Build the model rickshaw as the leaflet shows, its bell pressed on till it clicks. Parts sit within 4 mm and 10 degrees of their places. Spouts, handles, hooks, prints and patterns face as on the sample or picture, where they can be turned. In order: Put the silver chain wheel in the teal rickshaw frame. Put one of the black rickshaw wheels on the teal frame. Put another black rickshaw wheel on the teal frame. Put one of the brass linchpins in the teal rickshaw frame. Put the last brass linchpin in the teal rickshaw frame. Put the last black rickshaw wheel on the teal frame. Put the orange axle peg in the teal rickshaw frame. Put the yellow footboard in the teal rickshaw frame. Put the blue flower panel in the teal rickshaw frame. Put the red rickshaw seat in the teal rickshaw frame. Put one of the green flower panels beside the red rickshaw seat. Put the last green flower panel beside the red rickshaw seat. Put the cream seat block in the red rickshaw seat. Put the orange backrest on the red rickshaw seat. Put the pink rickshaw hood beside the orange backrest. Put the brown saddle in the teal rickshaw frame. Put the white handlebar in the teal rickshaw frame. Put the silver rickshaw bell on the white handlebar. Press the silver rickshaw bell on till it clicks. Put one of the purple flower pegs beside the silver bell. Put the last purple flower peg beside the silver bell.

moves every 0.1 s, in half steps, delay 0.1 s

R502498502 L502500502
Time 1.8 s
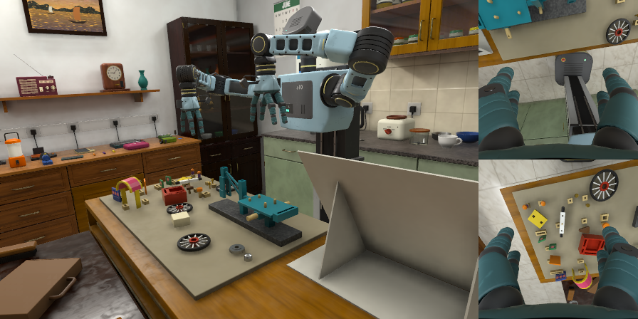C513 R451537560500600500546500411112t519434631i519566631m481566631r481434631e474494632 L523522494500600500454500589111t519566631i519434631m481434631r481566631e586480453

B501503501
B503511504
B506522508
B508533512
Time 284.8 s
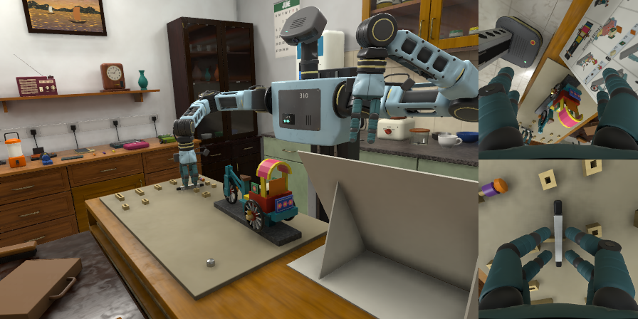C513 R446588545500600500537500407018t519483631i519517631m481517631r481483631e466513616 L574527430492600504463501407111t519566631i519434631m481434631r481566631e643511438

hold
hold
hold
Rt500504500i500496500m500496500r500504500
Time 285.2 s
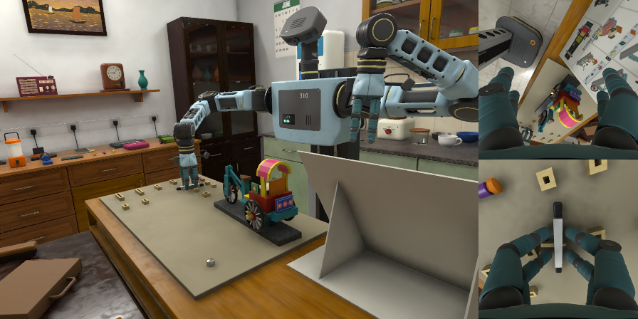C513 R446590545500600500537500407018t519483631i519517631m481517631r481483631e465513616 L574527430492600504463501407111t519566631i519434631m481434631r481566631e643511438

hold
Rt500504500i500496500m500496500r500504500
Rt500504500i500496500m500496500r500504500
Rt500504500i500496500m500496500r500504500
Rt500502500i500498500m500496500r500504500
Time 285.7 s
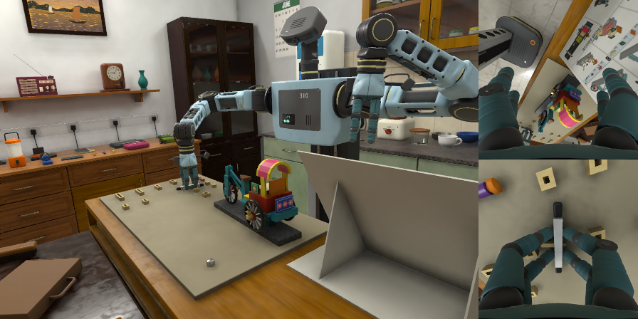C513 R446590545500600500537500407009t519488631i519513631m481513631r481488631e465513616 L574527430492600504463501407111t519566631i519434631m481434631r481566631e643511438

R500500500t500502499i500495498m500496498r500504498
Rt500508496i500486494m500487494r500513494
Rt500514493i500478489m500479489r500521489
Rt500515493i500477488m500477488r500522488
hold
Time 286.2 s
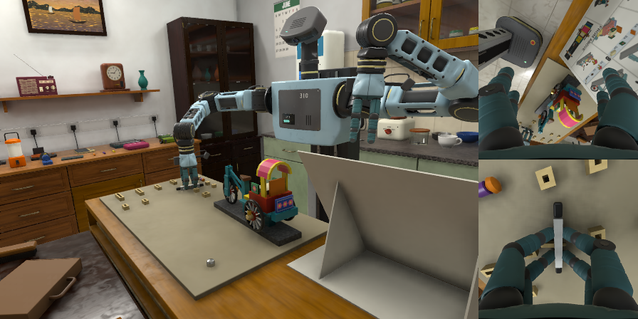C513 R446591545500600500537500407005t519490630i519511631m481511630r481490630e465513616 L574527430492600504463501407111t519566631i519434631m481434631r481566631e643511438

hold
R502486502r500521489
R502472502
R502454500
R504440497
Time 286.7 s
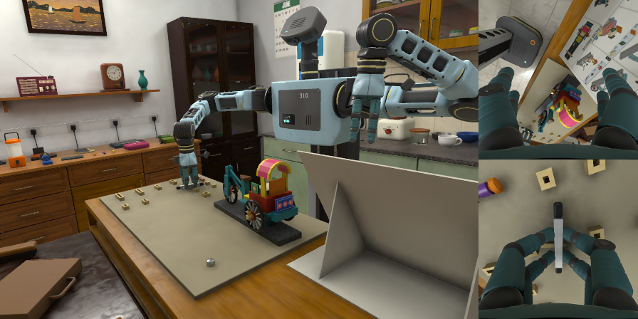C513 R446589545500600500537500407005t519490630i519511631m481511630r481490630e465513616 L574527430492600504463501407111t519566631i519434631m481434631r481566631e643511438

R504428489
R503422483
R501440485
hold
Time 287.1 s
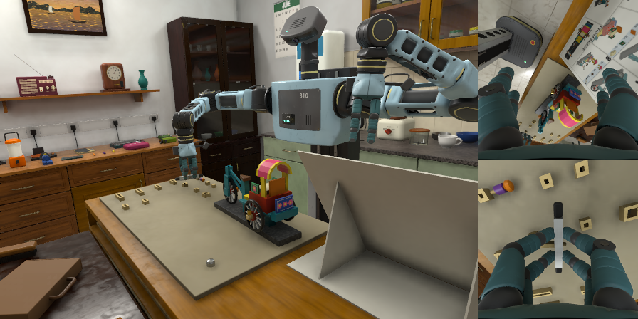C513 R446579544500600500537500407005t519490630i519511631m481511630r481490630e466511617 L574527430492600504463501407111t519566631i519434631m481434631r481566631e643511438

hold
R502496500
hold
hold
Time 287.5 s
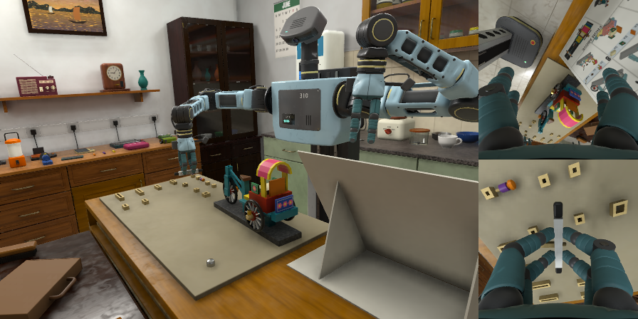C513 R446574542500600500537500407005t519490630i519511631m481511630r481490630e465510616 L574527430492600504463501407111t519566631i519434631m481434631r481566631e643511438

R494494479486508511500
R485490456473518520500
R482482438460522526500
R483478432456524525500
R486474429452522524500
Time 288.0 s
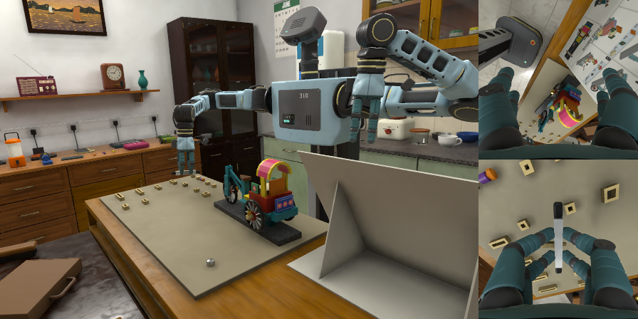C513 R444573537492599490531493405005t519490630i519511631m481511630r481490630e466510617 L574527430492600504463501407111t519566631i519434631m481434631r481566631e643511438

R488470427449518520500
R492466428447514519500
R496464429446512517500e508500511
R504462430447508512500
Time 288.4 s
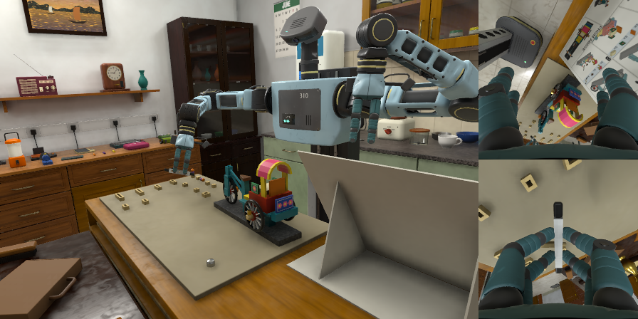C513 R441569524478591466522471407005t519490630i519511631m481511630r481490630e467511618 L574527430492600504463501407111t519566631i519434631m481434631r481566631e643511438

R509460431447506509500
R515460432446502505500
R520458435445498503500
R526458438447492500500
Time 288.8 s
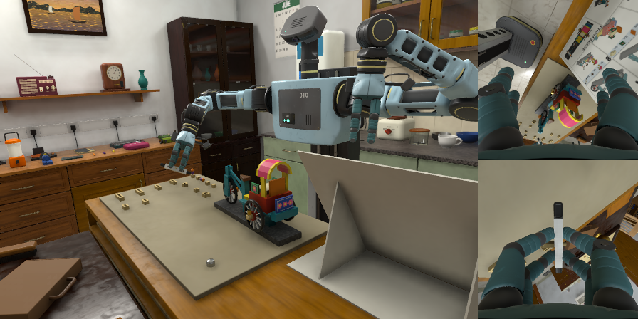C513 R442562512471577443521447418005t519490630i519511631m481511630r481490630e467511619 L574527430492600504463501407111t519566631i519434631m481434631r481566631e643511438

R531458441448490496500
R540460443450486494500
R544462446451482491500
R551464451453478489500
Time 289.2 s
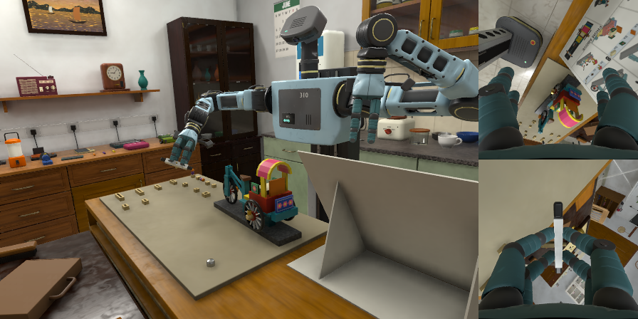C513 R446555502474558423523426437005t519490630i519511631m481511630r481490630e467513620 L574527430492600504463501407111t519566631i519434631m481434631r481566631e643511438

R556466454455474487500
R563468459456470484500
R568472464460466481500t500513494i500477487
R571476470463464479500
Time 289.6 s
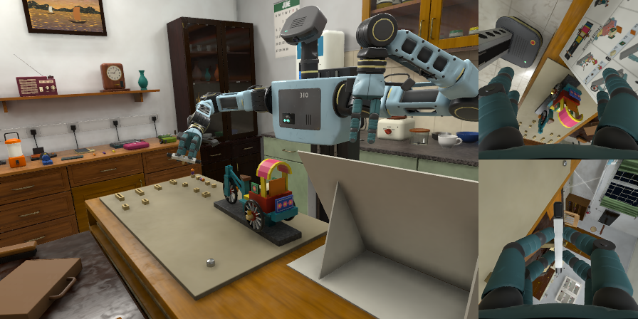C513 R455549493489538408524411460005t519490630i519511631m481511630r481490630e467515619 L574527430492600504463501407111t519566631i519434631m481434631r481566631e643511438

R573476475467462478500
R574480483471460477500
R578486491475456476500e481466455
R581492496481452475500e482484459
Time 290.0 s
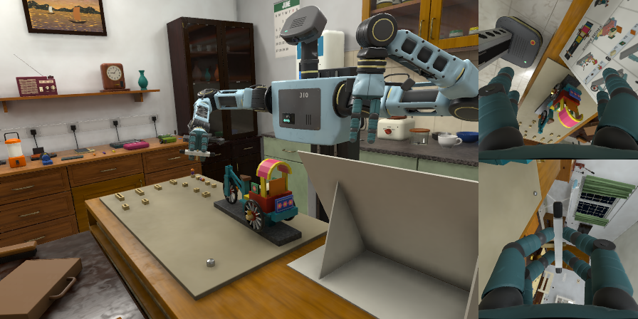C513 R467545488512519403519403483005t519490630i519511630m481511630r481490630e464509614 L574527430492600504463501407111t519566631i519434631m481434631r481566631e643511438

R584496504485448474500e482502463
R585498510489446476500e484508458
R582504514493448477500e484512462
R561516510497462482500e487518464
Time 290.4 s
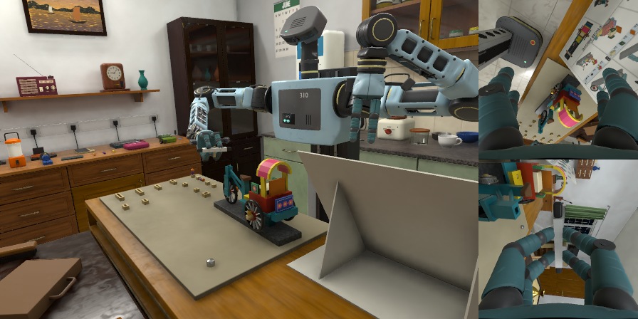C513 R481544488539506408508400497005t519490630i519511630m481511630r481490630e462508608 L574527430492600504463501407111t519566631i519434631m481434631r481566631e643511438

R536528505498478490500
R516534501
R506532501
R502522502
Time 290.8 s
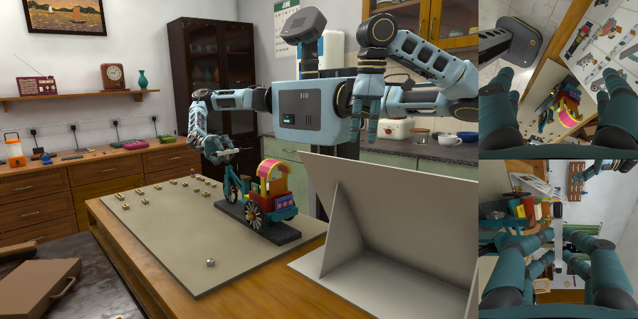C513 R489547489554501416501400499005t519490630i519511630m481511630r481490630e460511603 L574527430492600504463501407111t519566631i519434631m481434631r481566631e643511438

R502512502
hold
hold
hold
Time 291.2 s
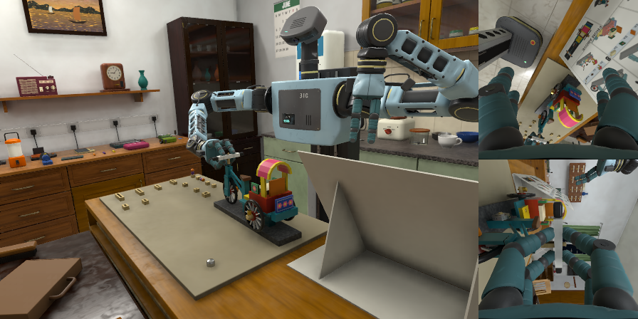C513 R489550489554501416500400499005t519490630i519511630m481511630r481490630e459512602 L574527430492600504463501407111t519566631i519434631m481434631r481566631e643511438

R500500502
R500504502498500498500
R498508502
R498512500
R500512500
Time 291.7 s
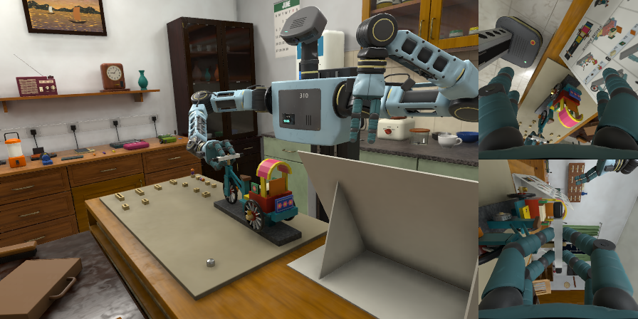C513 R489551489554500416500400500005t519490630i519511630m481511630r481490630e459513602 L574527430492600504463501407111t519566631i519434631m481434631r481566631e643511438

R500514502
R502514502
R500514502
R500494502
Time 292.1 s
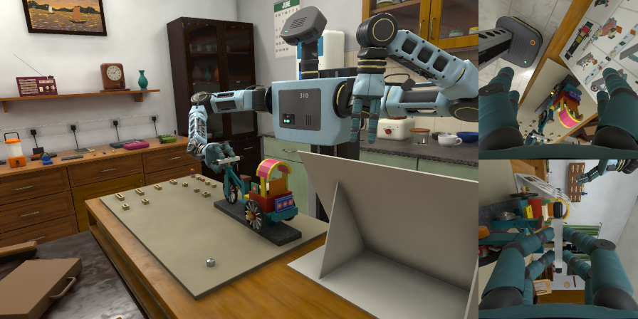C513 R489553489554500416500400500005t519490630i519511630m481511630r481490630e459514601 L574527430492600504463501407111t519566631i519434631m481434631r481566631e643511438

hold
hold
hold
hold
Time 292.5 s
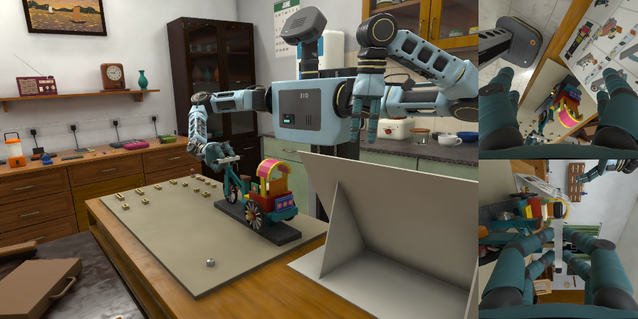C513 R489553489554500416500400500005t519490630i519511630m481511630r481490630e459514601 L574527430492600504463501407111t519566631i519434631m481434631r481566631e643511438

hold
R502496502
R502492500500502498500
hold
R500498500
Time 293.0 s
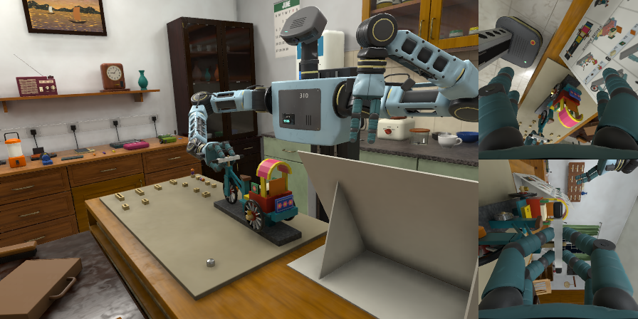C513 R489552489554500416499400500005t519490630i519511630m481511630r481490630e459514601 L574527430492600504463501407111t519566631i519434631m481434631r481566631e643511438

R500506502
R500510502
R500512502
R500498502
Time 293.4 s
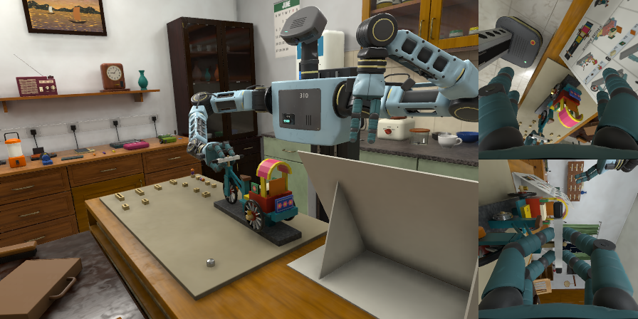C513 R489552489554499416499400500005t519490630i519511631m481511630r481490630e459514601 L574527430492600504463501407111t519566631i519434631m481434631r481566631e643511438

hold
hold
hold
hold
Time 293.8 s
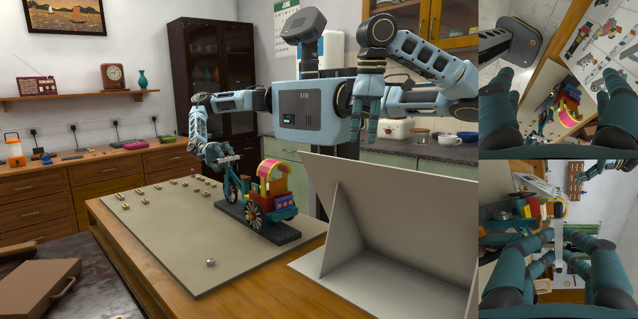C513 R489552488554499416499400500005t519490630i519511630m481511631r481490630e459514601 L574527430492600504463501407111t519566631i519434631m481434631r481566631e643511438

hold
R502494502
R502488502
hold
hold
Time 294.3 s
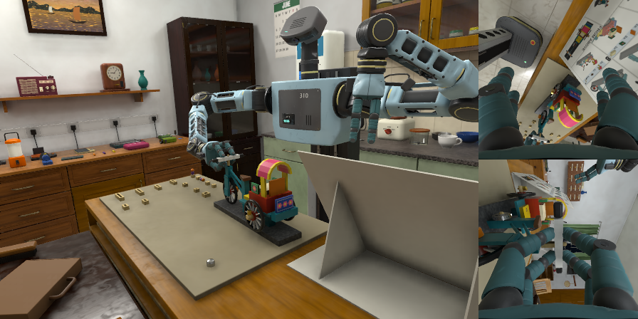C513 R489551489554499416499400500005t519490630i519511630m481511631r481490630e459514602 L574527430492600504463501407111t519566631i519434631m481434631r481566631e643511438

hold
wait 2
R501502504
R500504508
R500508508500500502500t500512495m500477487
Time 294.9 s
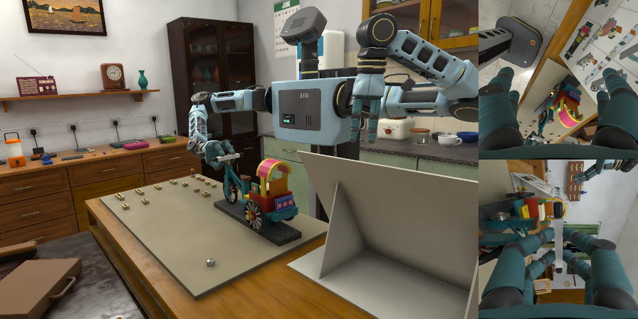C513 R489551489554499416499400500005t519490630i519511630m481511631r481490630e459514602 L574527430492600504463501407111t519566631i519434631m481434631r481566631e643511438

R501510506
R501512504
R500512502
R500514502
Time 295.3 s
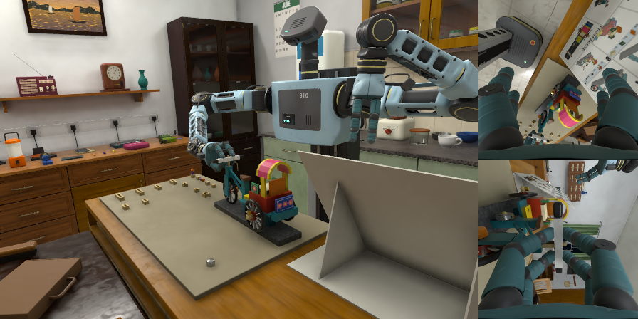C513 R489553489554500416500400500005t519490630i519511630m481511630r481490630e460514602 L574527430492600504463501407111t519566631i519434631m481434631r481566631e643511438

R500514502
R502514502
R502512502
R502512502
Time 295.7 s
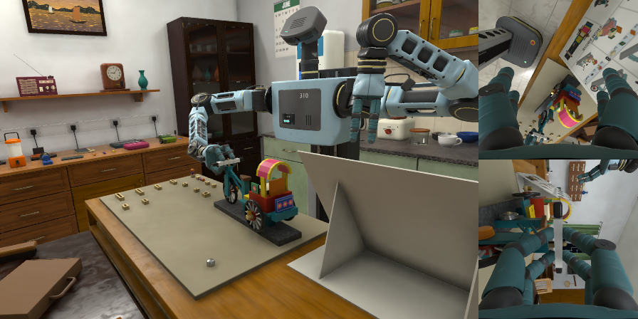C513 R489555489554500416500400500005t519490630i519511630m481511630r481490630e459515601 L574527430492600504463501407111t519566631i519434631m481434631r481566631e643511438

R500512502
hold
hold
hold
